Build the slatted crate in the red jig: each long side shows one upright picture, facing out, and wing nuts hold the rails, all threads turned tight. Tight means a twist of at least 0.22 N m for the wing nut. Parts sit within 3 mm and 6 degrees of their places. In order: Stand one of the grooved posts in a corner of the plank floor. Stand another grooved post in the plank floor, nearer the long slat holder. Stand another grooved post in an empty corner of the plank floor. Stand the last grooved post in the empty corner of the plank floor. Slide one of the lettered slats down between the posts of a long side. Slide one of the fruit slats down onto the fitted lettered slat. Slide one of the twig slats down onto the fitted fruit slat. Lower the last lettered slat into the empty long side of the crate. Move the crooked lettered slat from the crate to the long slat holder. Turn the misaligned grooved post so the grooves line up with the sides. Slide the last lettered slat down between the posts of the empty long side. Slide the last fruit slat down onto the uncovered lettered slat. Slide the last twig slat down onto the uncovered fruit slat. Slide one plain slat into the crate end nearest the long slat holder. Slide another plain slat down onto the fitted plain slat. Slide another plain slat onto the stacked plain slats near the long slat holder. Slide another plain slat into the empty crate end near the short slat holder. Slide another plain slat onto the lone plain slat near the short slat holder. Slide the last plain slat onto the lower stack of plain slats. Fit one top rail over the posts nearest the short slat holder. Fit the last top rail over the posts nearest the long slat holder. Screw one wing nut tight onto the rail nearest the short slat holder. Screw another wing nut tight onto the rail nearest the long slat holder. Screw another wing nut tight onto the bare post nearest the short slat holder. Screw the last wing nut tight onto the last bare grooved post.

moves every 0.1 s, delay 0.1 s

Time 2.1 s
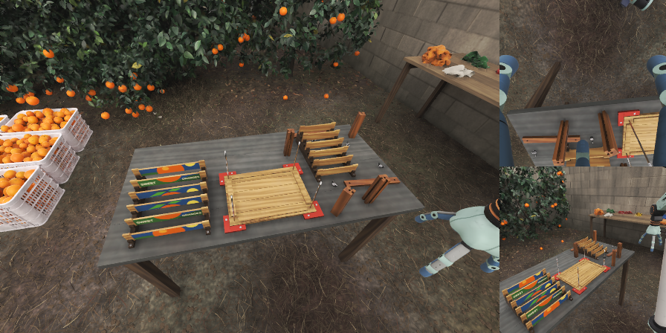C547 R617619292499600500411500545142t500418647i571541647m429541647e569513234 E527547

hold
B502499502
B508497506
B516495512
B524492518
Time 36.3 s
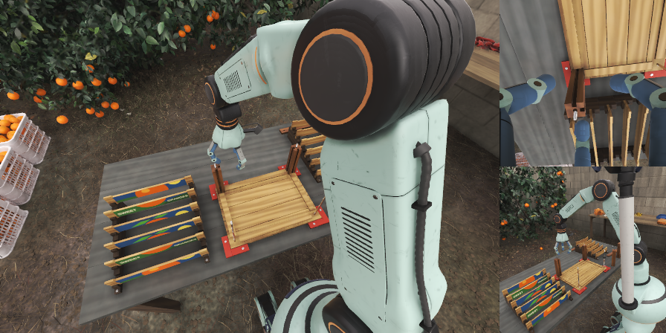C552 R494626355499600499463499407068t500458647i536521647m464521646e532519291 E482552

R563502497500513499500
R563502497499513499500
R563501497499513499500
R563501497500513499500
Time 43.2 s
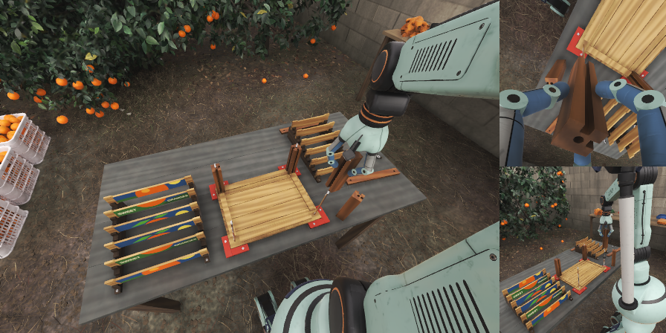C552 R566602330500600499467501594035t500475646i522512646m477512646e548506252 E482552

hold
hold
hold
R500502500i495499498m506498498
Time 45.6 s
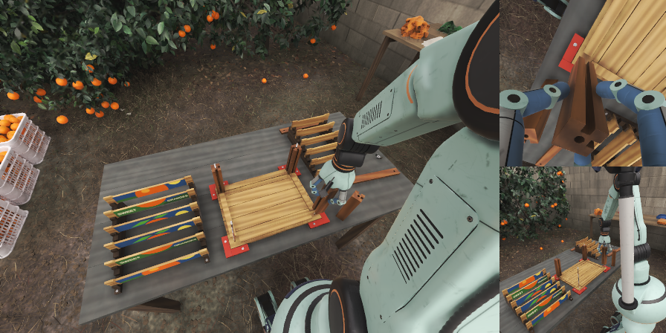C552 R565643329501600498467502595035t500475646i522513647m477513646e553512281 E482552

R500517500
R500512500
R500507500
Rm506498498
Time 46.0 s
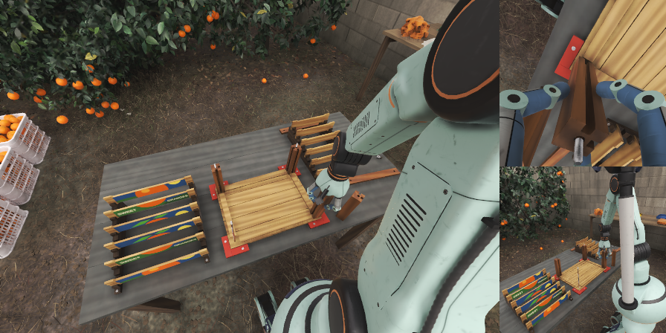C552 R565650329501600498467502594035t500475646i522513647m477513646e553514286 E482552

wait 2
Rt500501500i498499499m503499499
Rt500500499i499500500m500499500
Rt500498500i502501500m498501500
Rt500496500i504502500m496502500
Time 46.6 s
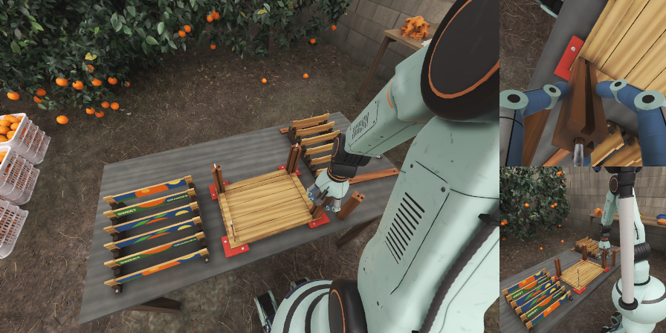C552 R565650329501600498467502595036t500475646i522513647m477513646e553514286 E482552

Rt500495500i504503500m497503500
Ri504503500
Rt500497500
Rm499501500
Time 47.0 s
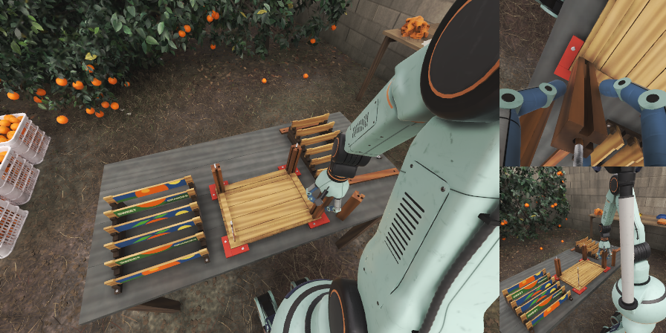C552 R565650329501600498467502595045t500470646i527516647m474515646e553514286 E482552

Rt500499501i501500500
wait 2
R500488500t500489500i509505500m491505500
R500474500
R500464499t500491500
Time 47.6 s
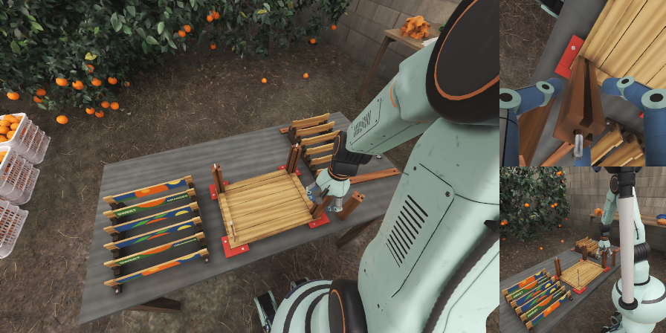C552 R565645329501600498467502595060t500461647i533519647m467519647e553512281 E482552

R501460499
R505459500
R513462500
R532477499500500501500
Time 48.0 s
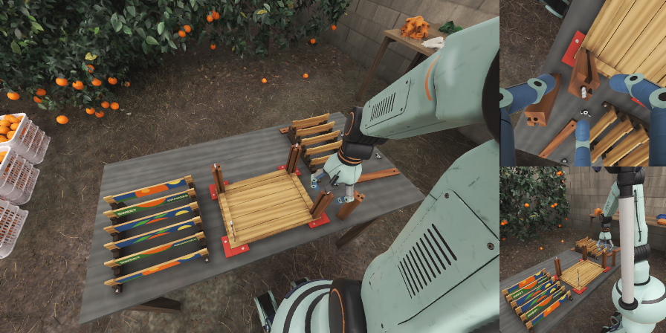C552 R567630329501600499467502594067t500458647i536521647m464521646e551508270 E482552

R550493498
R555504498
R547509499500500500500
R528514499
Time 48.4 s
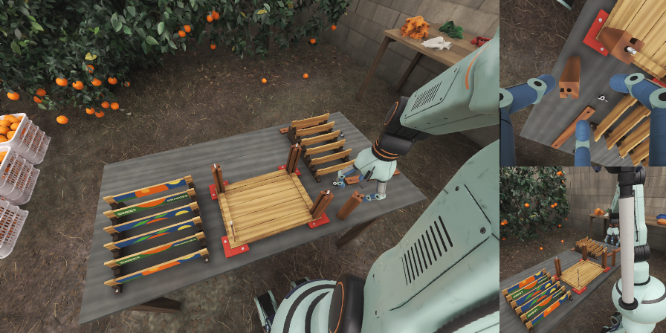C552 R586627329499600499467501595068t500458647i536521647m464521646e553508270 E482552

R511517499
R501512500
hold
R500501500
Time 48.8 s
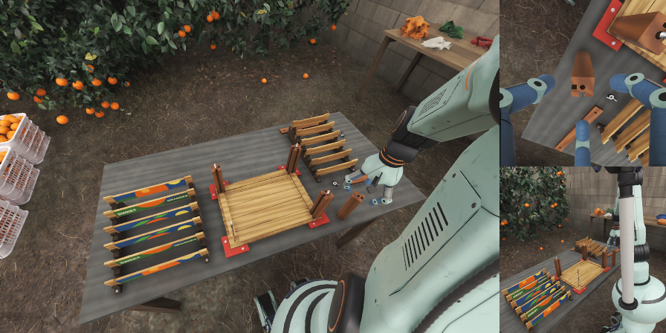C552 R591632329500600499467501595068t500458647i536521647m464521646e557510275 E482552

hold
hold
hold
R500510500500502500500t500511500i491495500m509495500
R500521500500503500500t500509499i489494498m510494498
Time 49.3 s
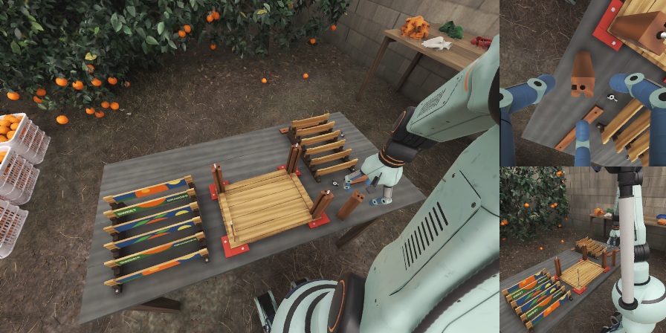C552 R591634329500600499468501595065t500460647i535520647m465520646e558510277 E482552

R500527501t500504500i496498500m503498500
R500527500501501500500t500504500i496498500m504498500
R500527500t500512497i487492496m513493496
R500526500t500503500i498499500m503499500
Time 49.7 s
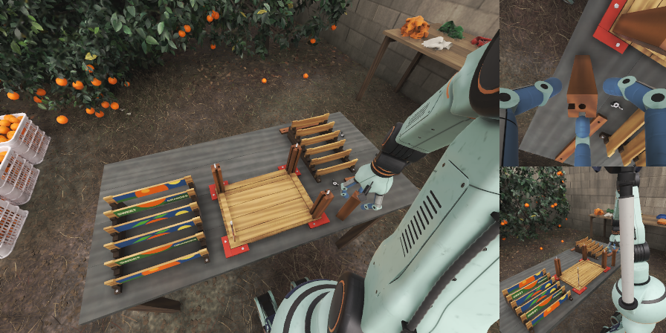C552 R591645329500600500470500596046t500469646i527515646m473515646e562514285 E482552

R500523500t500509498i489493497m511494497
R500519500t500495501i505503502m495503502
R500511500
Rt500495501i507503502m493504502
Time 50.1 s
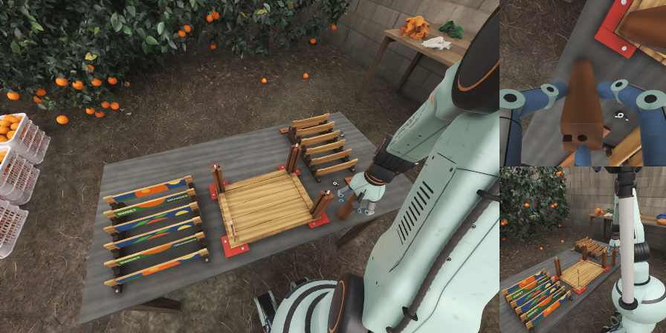C552 R591653329500600500470500596041t500470646i524514646m476514645e565517291 E482552

Rt500498501i503501501m497502501
hold
Rt500504500i495497500m503498500
Rt500505500
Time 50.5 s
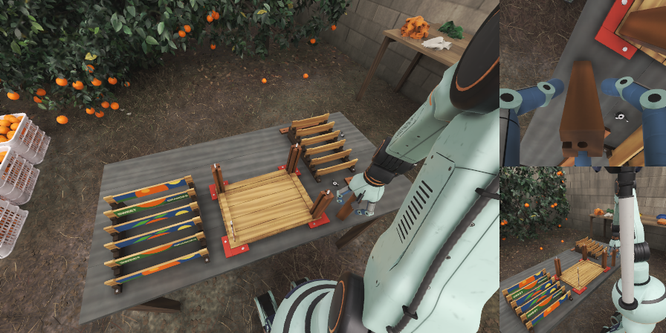C552 R591653329500600500470500596047t500468647i527516647m473516646e565517291 E482552

Rt500505500i495497500m504497500
Rt500505500i495497500m504498500
Rt500505500i495497500m504498500
Rt500500499i499500500m504498501
Rt500503499i496497498m502498499
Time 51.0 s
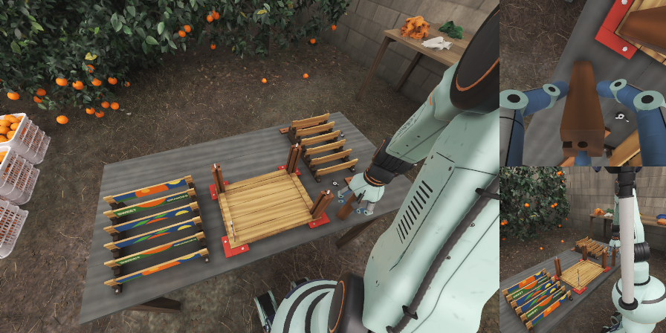C552 R591653329500600500470500596036t500474647i522513648m478513647e565517291 E482552

Rt500505498i494496497m505497498
Rt500505499m503498498
Ri495496498
hold
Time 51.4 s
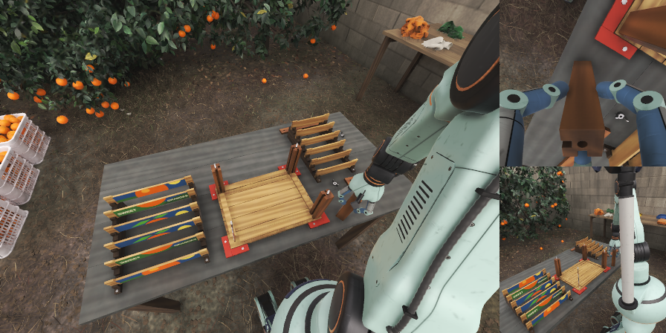C552 R591653329500600500470500596034t500474647i521513647m479512647e565517291 E482552

hold
R500487500500499500500
R500472500500497500500
R500456499500493500500
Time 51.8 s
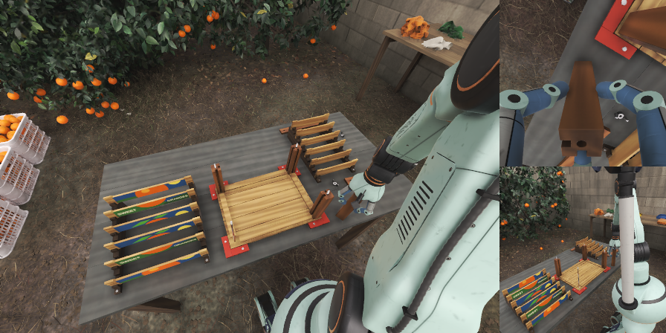C552 R591649329500600500469500595035t500474647i521513647m478513646e563514286 E482552

R500446499499489500500
R500440499499488500500
R499438499500487500500i496495498
R492439498500486500500t500505498m504498498
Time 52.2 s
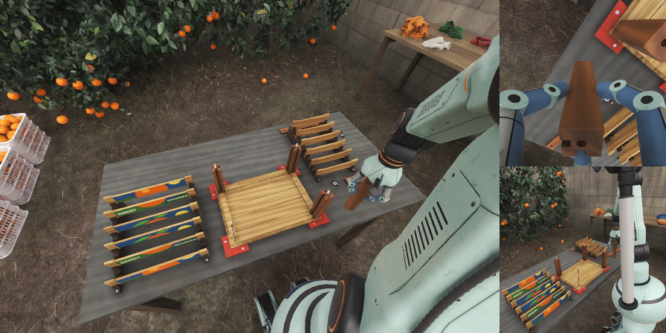C552 R591626329500600500455500589035t500474647i521513647m478513646e554508269 E482552

R483443496499485500500
R467454492499484500500
R453469488499484500500
R444483486500485501500
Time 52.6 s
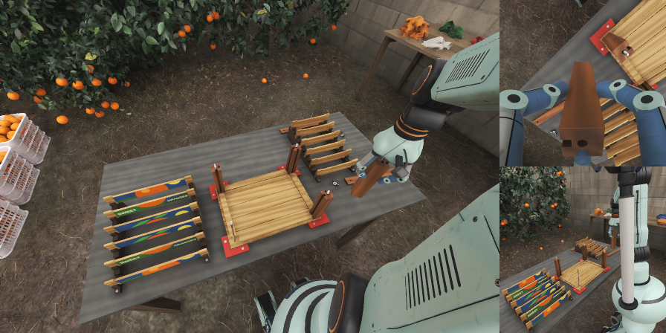C552 R581604326501600500436501577034t500474647i522512647m479513646e546506252 E482552

R440494485500486501500
R439499485500487501500
R439500486499488501500
R438500485499488501500i495495498m502498499
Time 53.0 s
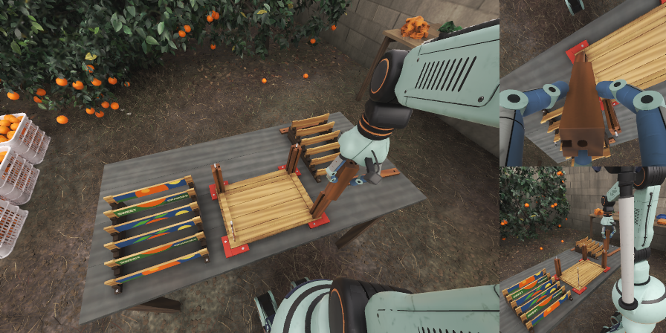C552 R559601320501600500423501564034t500474647i522512647m479513646e547506240 E482552

R437500485500487502500
R438501485500487502500
R438501485499487502500
R437500485499487501500
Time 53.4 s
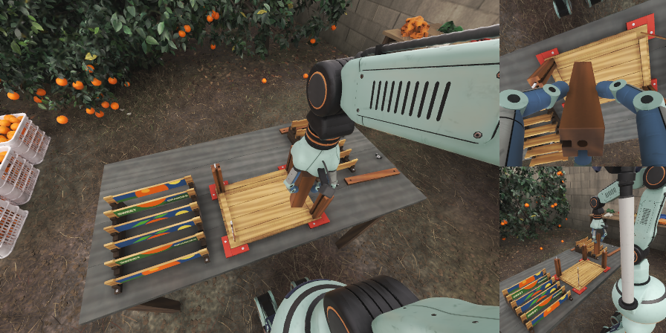C552 R530601313501600500411501546034t500474647i522512647m479513646e559506238 E482552

R437500484499488501500
R438500484499488502500
R442501485499488502500
R452502488500490502500
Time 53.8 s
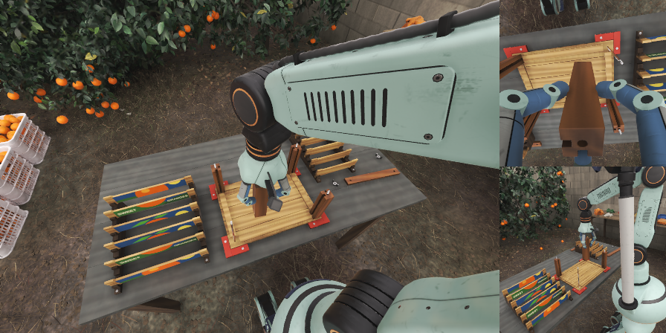C552 R507600307502600500405502531034t500474647i522512647m479513646e561506247 E482552

R463504491500493501500
R478508495499496501500
R491511498499498501500
R498508499
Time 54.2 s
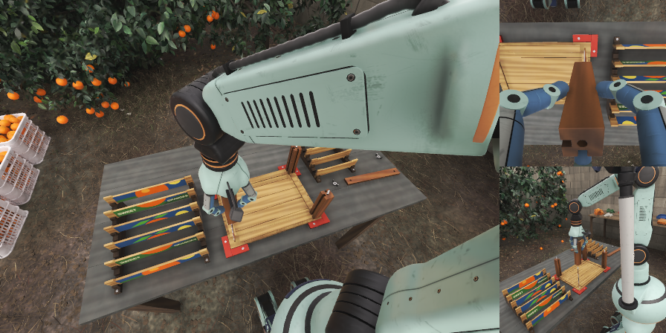C552 R491602303501600500402501520034t500474647i522512647m479513646e555506255 E482552

hold
hold
hold
R500502501500501500500
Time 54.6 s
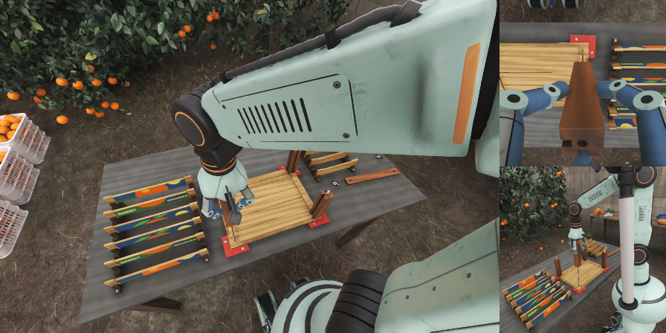C552 R491604302501600499402501520034t500474647i522512647m479513646e555506256 E482552

R500504501499502500500
R500506501
R500506500
R500507500
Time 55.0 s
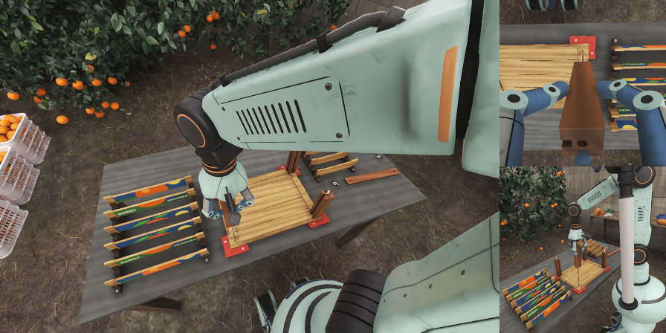C552 R491606303500600498402501521034t500474647i522512647m479513646e553506257 E482552

R500507500
hold
hold
hold
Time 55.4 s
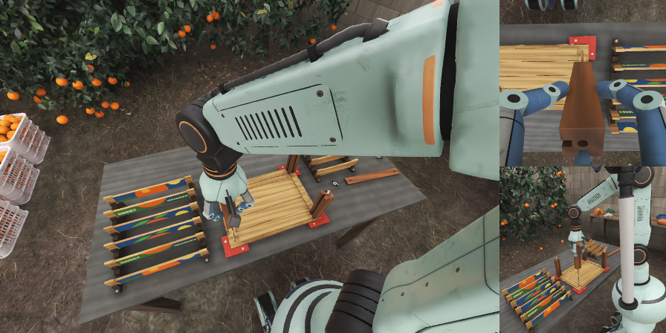C552 R491608303501600498402501521034t500474647i522512647m479513646e553506257 E482552

R500513500
R500527500m501498500
R499536501
R499540500
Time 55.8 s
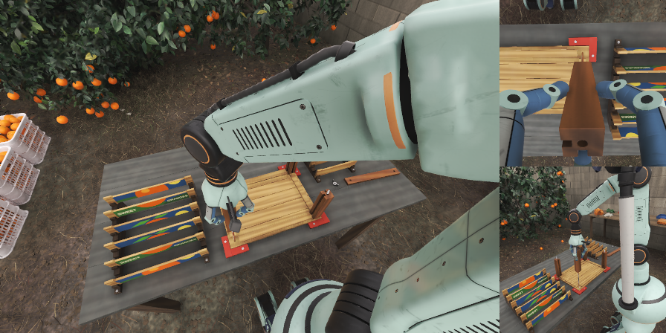C552 R491618303501600498402501521035t500474647i521513647m478513646e548507261 E482552

R500543500
R500543500
R500543500
R500541500
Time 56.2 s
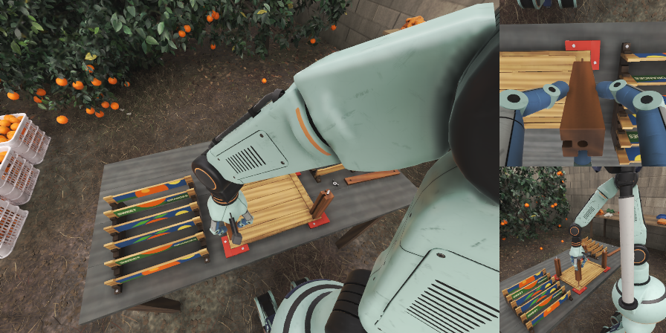C552 R491637303501600498402501522035t500474647i521513647m478512647e538510270 E482552

R500534500
R500524500
R500517500
R500512500
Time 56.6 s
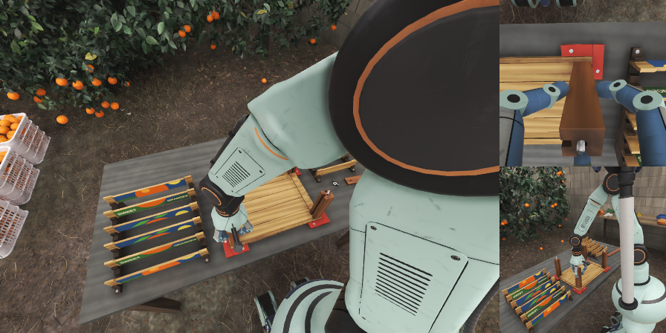C552 R491648303501600498402501521035t500474647i521513647m478512646e531513276 E482552

R500507500
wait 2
Rt500503499i497496498
Rt500501500i499499500m501500500
Rt500499500i501501500m499501500
Rt500497500i503502500m497502500
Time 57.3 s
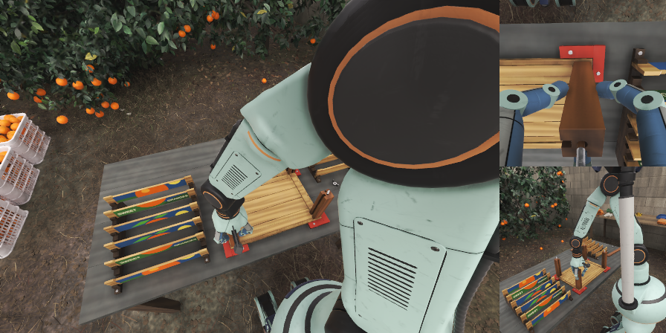C552 R491650303501600499402501522035t500474647i522513647m478512647e528514278 E482552

Rt500495500i505502500m495503500
Rt500488500i512506500m490506500
Rt500491500i509505500m492505500
Rt500495500
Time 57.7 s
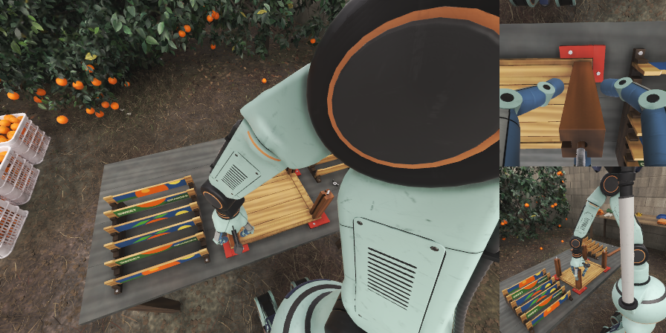C552 R491650303501600499402501521055t500463647i531518647m470517647e528514278 E482552

hold
hold
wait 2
R500488500t500512500i489493500m510494500
R500475500t500513500
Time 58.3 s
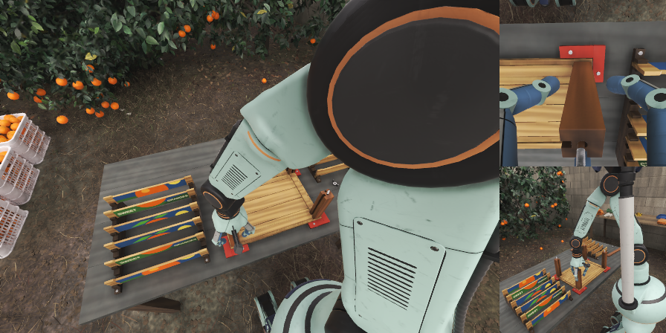C552 R491650303501600498402501521058t500463647i533519647m468518647e530513276 E482552

R501466500i489494500m510494500
R501461499t500509497i488493495m511494496
R499459500500495500500t500514494i482490491m517490492
R497460500500488500500t500511495i486491493m513493494
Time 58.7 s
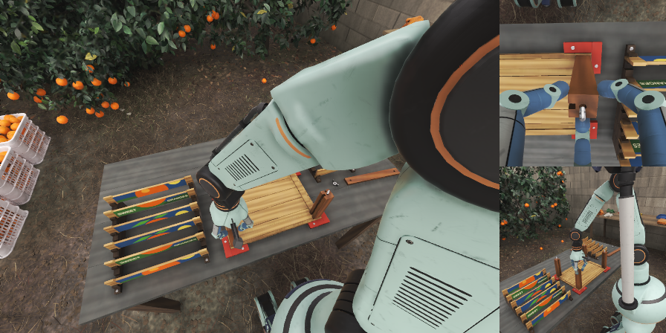C552 R491635303500600499402500521034t500475647i522513647m479512646e541509267 E482552

R488472498501475500500t500512495i488491494
R475486496501462500500t500513495i488490494m512494495
R459503494501455500500i491491495m513497495
R448518492502454500500i494492497m509499497
